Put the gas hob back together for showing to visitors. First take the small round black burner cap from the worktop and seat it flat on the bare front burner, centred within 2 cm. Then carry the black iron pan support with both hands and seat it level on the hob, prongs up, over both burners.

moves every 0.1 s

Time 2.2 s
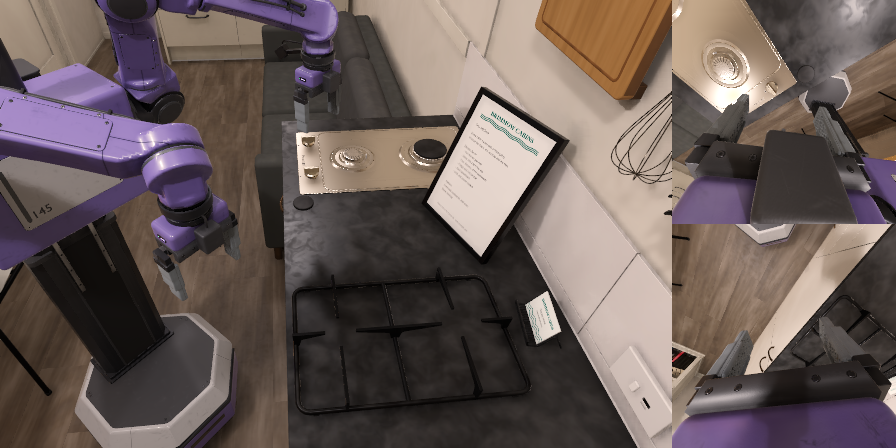C544 R448636360500600500564500577094e366564359 L489634471500600500436500423094e415554440

L500500500500500500497
L499504499500501500500
L497510496500503500500
L494521492500507500500
L490532487500512500495
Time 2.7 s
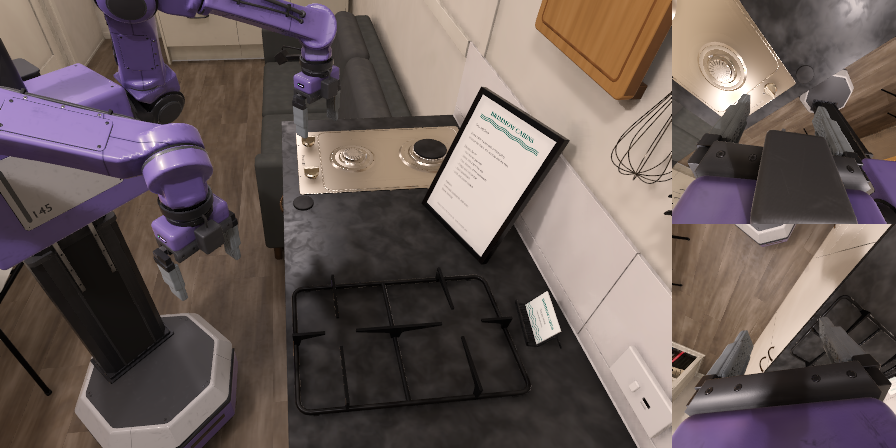C544 R448636360500600500564500577094e366564359 L488638469500600500433500426086e415554440

L487542484500516500500
L485548482500518500500e503504493
L485551481500519500500e507505493
L485552480500519500500e510506494
L486551482500517500500e513505497
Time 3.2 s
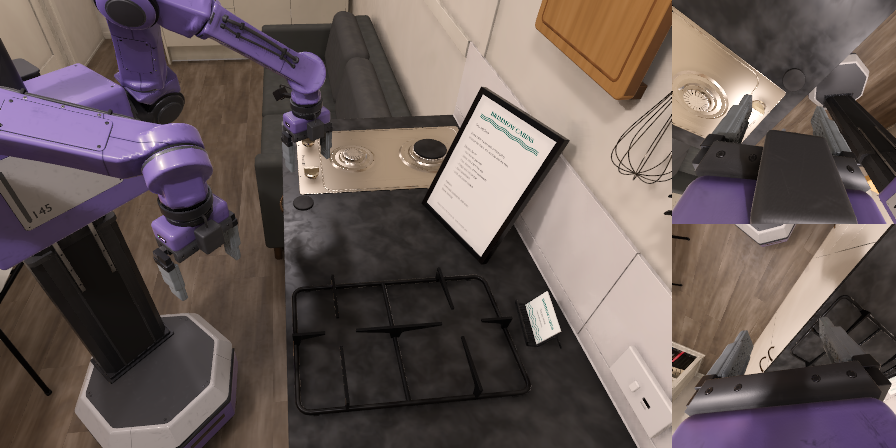C544 R448636360500600500564500577094e366564359 L483657462500600500417500444086e417556437

L487550485500515500497e518506499
L491547489500511499497e522507500
L494543493e525509501
L498535497e524508502
L499526499e519507503
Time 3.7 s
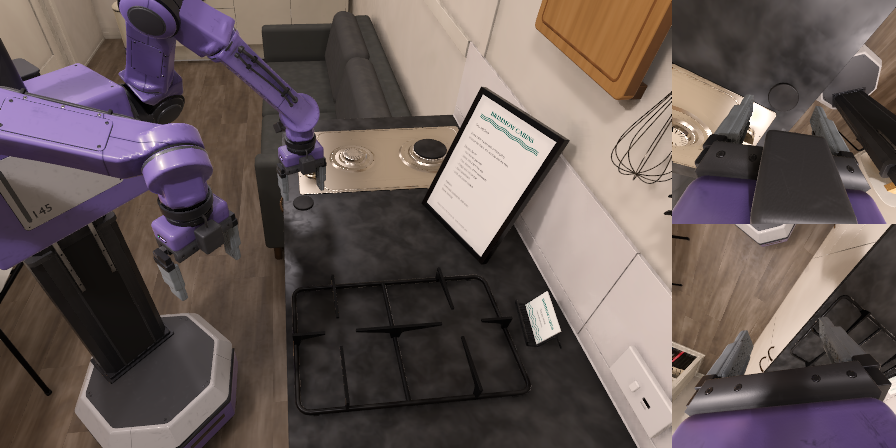C544 R448636360500600500564500577094e366563359 L479676458500600500410500457083e426559437

L499516500e512505503
Le506503502
hold
hold
hold
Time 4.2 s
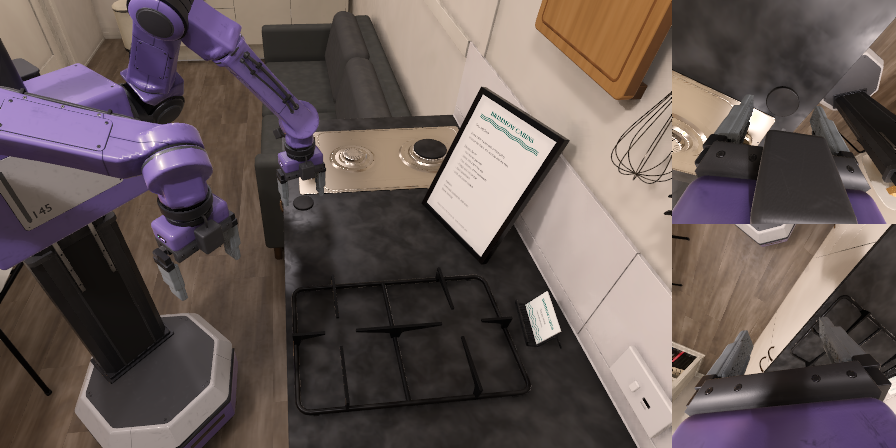C544 R448636360500600500564500577094e366564359 L479680458500600500410500457083e429560438

L500500500500500500497
L500501500
L500503500500500500494
L500506501
L500509501
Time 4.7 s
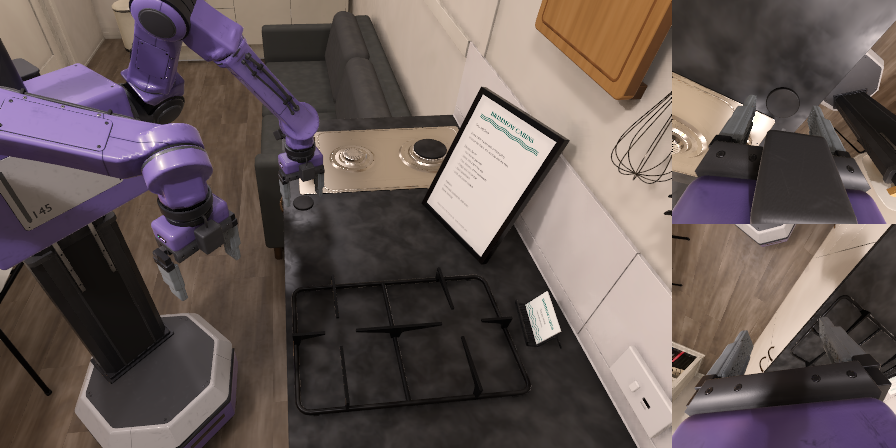C544 R448636360500600500564500577094e366564359 L479681458500600500410500457076e430561438

L500511501
L500511501
L500509501
L500507500
hold
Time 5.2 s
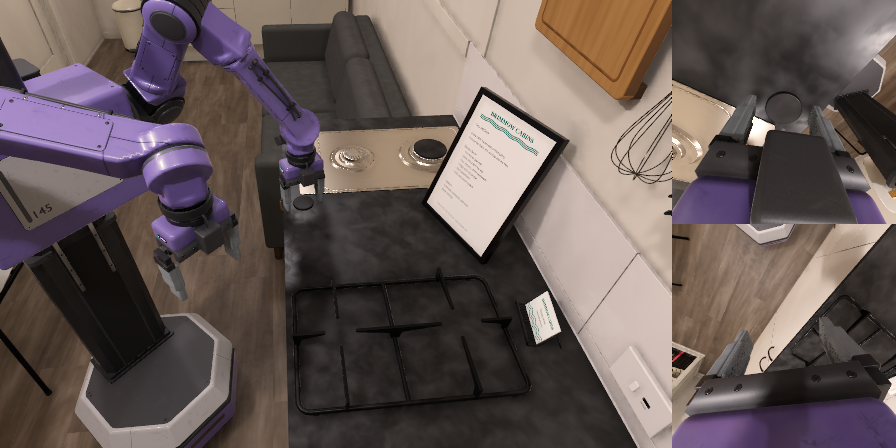C544 R448636360500600500564500577094e366564359 L479685458500600500410500457076e434562439

hold
hold
L499500500500500500464
hold
hold
hold
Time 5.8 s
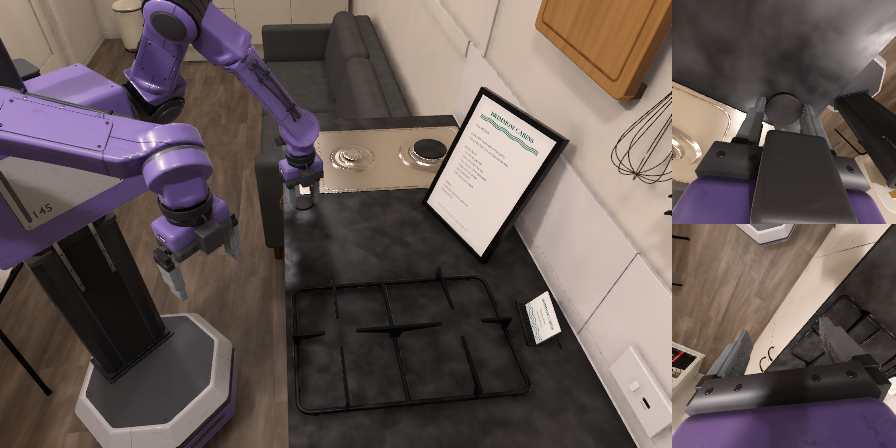C544 R448636360500600500564500577094e366564359 L479686458500600500410500457050e434562439

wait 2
L500495500
L500488500
L500477501e482493495
L501470503e478491495
L506469511500497500500e484493499
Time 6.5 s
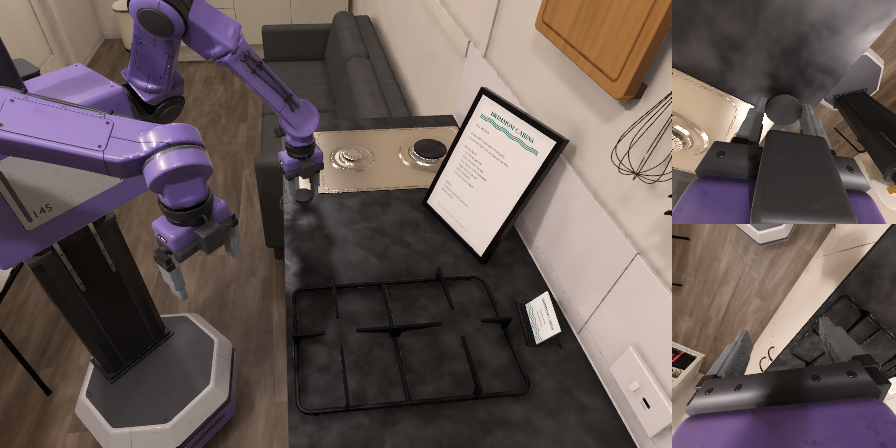C544 R448636360500600500564500577094e366564359 L479680459500600500410500457050e429560438

L513473520500493500500e495496504
L523481533500488501500e512501510
L530489543500485501500e525505516
L534494550500483500500e533509520
L535496553500482500500e535512522
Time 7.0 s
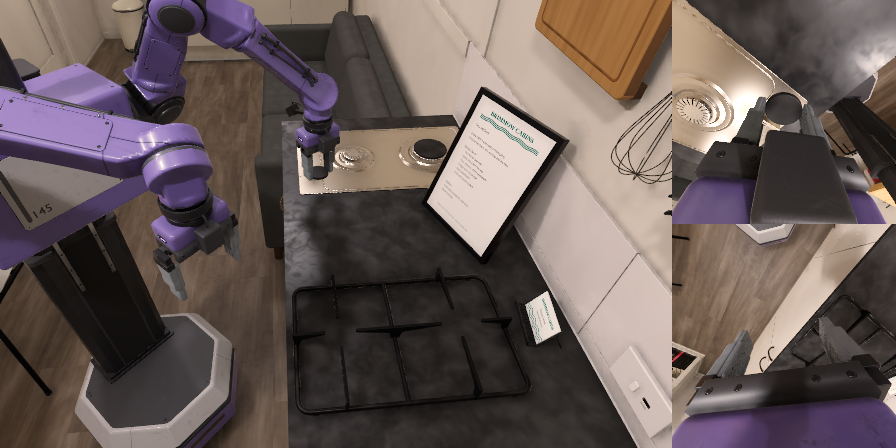C544 R448636360500600500564500577094e366564359 L490672474499600499420499441050e434560443

L534496554500481499500e534513523
L534496554501481499500
L534497553501481499500
L534499551501482500500
L531503547500483500500
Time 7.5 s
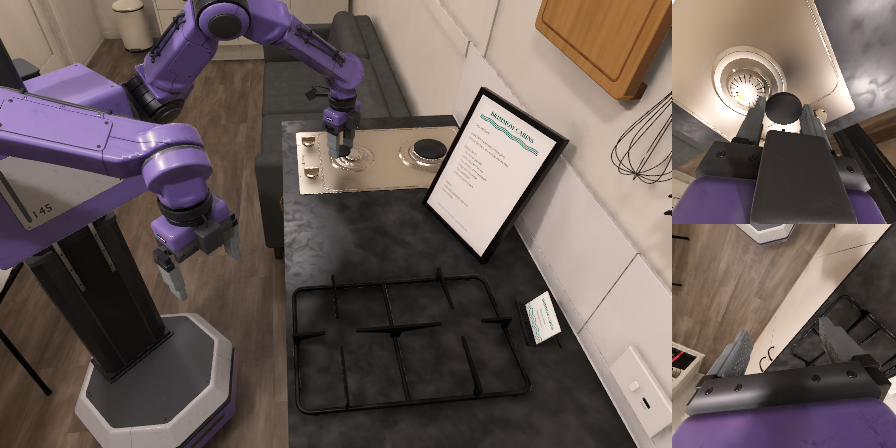C544 R448636360500600500564500577094e366563359 L503671494499600500436499423050e448567454

L527507541500484499500e526521524
L520509530501487499500
L513508519501491499500
L507505509
hold
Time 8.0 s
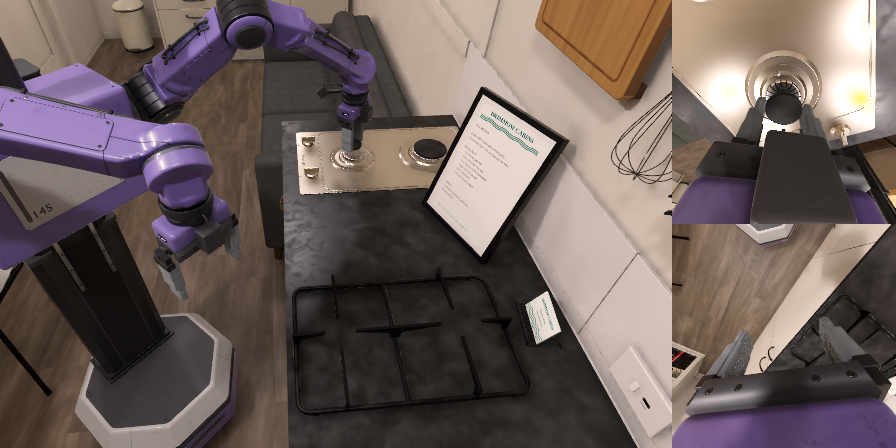C544 R448636360500600500564500577094e366564359 L511674506500600500451500413050e456574461

L501501501
hold
hold
hold
R501501499501502500497 L499501499
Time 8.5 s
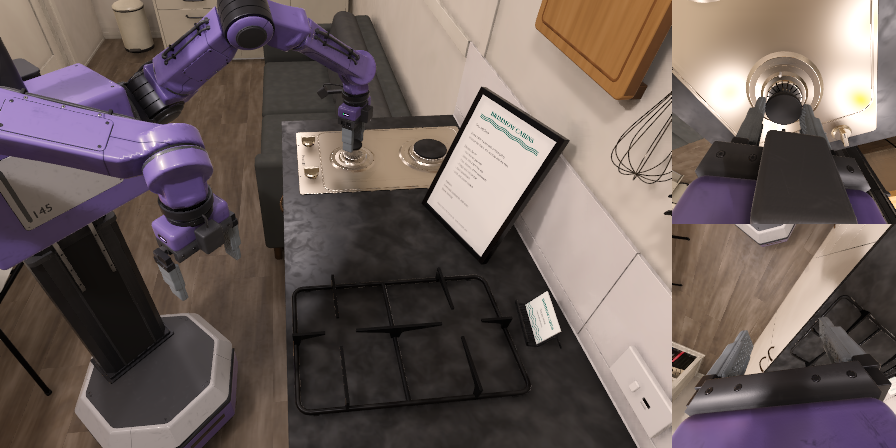C544 R448636360500600500564500577094e366564359 L512674506500600500451500413050e457574461

R503502498503505499494 L499503499
R506505495506510498500 L499507500
R509507493509514497497 L499510500
R511509492511518497500 L499513500
R513509491512519497497 L499513500
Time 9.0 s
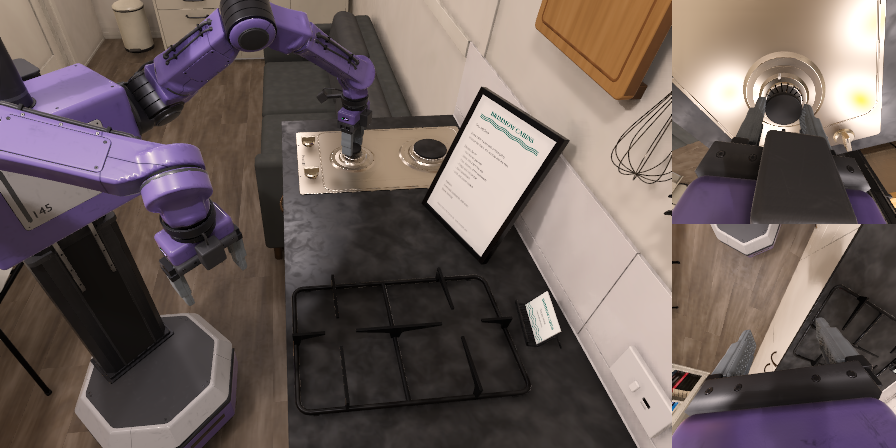C544 R451638359503600508574492567085e367565356 L511677506500600500451500413050e458575462

R513509491512520496500 L499511500
R514509491512520496497 L500508500500500500514
R513509491512520496500 L500504500
R513508491511519496500
R509506493508514497500
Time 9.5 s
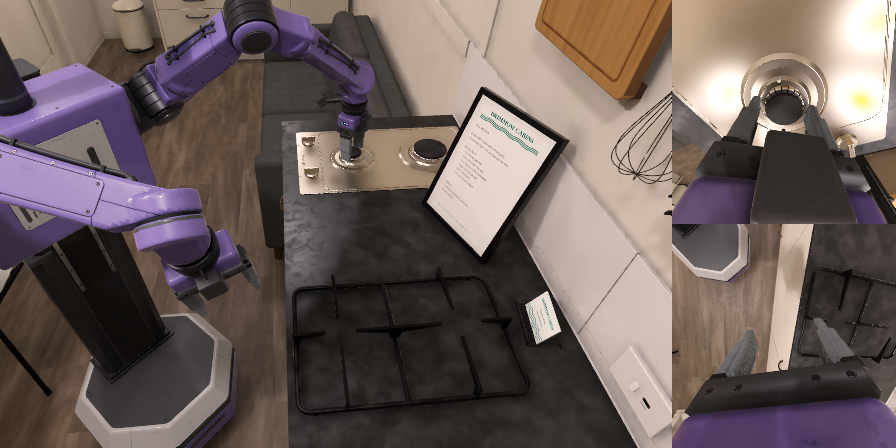C544 R457642355513596523589478540079e368569350 L511680507500600500451500413064e459577463

hold
hold
hold
hold
hold
hold
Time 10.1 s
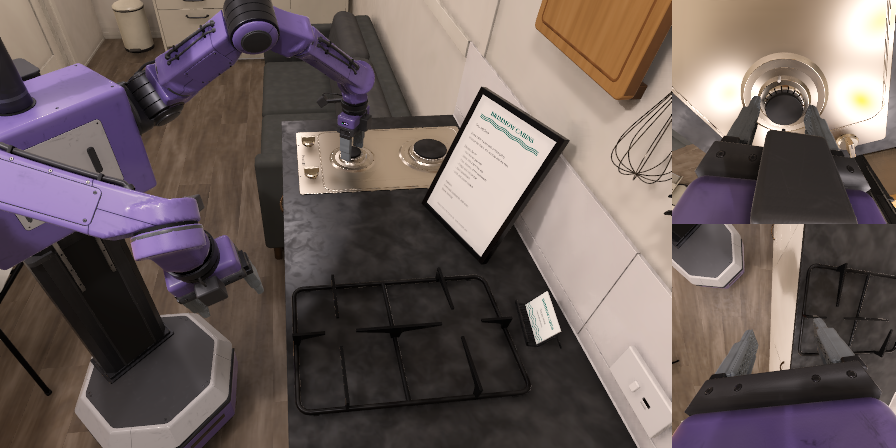C544 R458643354516595526591475533079e368569349 L511680507500600500451500413064e459577463

R504503497504507499497 L500493500
R509505494508513498494 L500485499500500500497
R513508491511518497500 L501474494500499498500
R514508489512520497500 L503467486499497497497
R514509489512520496500 L507467470499494494500e480481478
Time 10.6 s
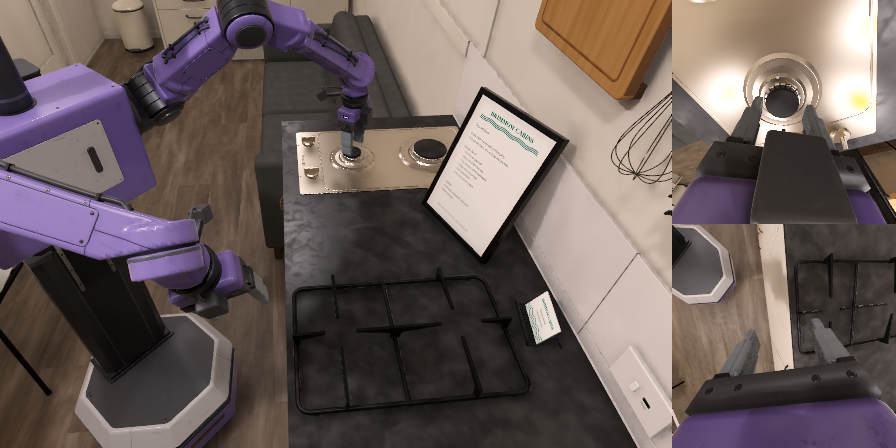C544 R462645352524592532594471515073e369571345 L512674505502600500452501412058e455573461

R514509489512520496494 L510471456498492491497e477483470
R515508489512520496500 L514478442497490488500e474484464
R515509489512520496500 L516481435497489486500e472486463
R515508488512521496500 L517483431497488485500e471489462
R514508489512521496495 L517483431497487485495e470492461
